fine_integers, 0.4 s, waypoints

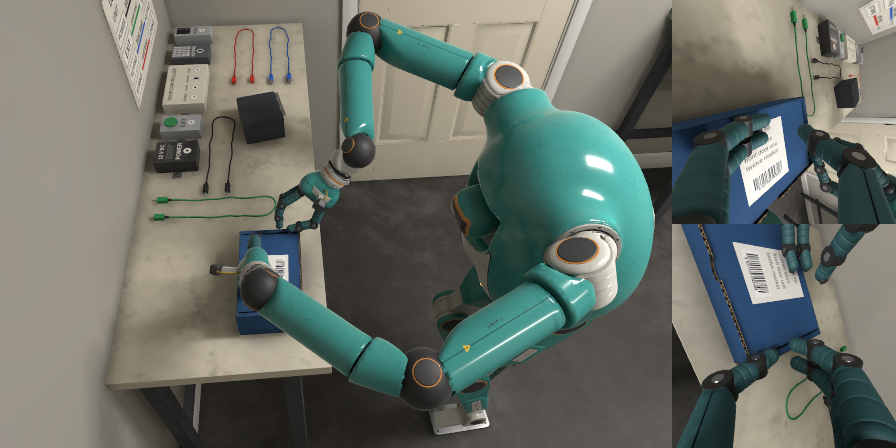R 545 -63 104, 68 19 -71, 73 -27 62, 11, tips 0 -14 145, 12 14 147, -12 14 146. L 626 32 115, 16 -74 -65, -24 -67 70, 31, tips 0 24 146, 12 -23 147, -12 -25 147. Base. Camera 520 691 1047, -7 -62 -78, -100 10 1
54470,-6314,10380,20627,16774,10064,1107,0,-1422,14494,1151,1368,14666,-1152,1422,14630,62628,3204,11549,22929,-1983,3121,3089,0,2384,14571,1152,-2294,14698,-1151,-2536,14722,0,0,0

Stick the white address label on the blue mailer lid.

54508,-6310,9489,20694,16828,9896,2817,0,-3170,14963,1152,1419,14660,-1151,1349,14622,59551,5294,11170,22930,-1994,3137,3204,0,2454,14581,1152,-2267,14710,-1152,-2663,14718,-3,11,2
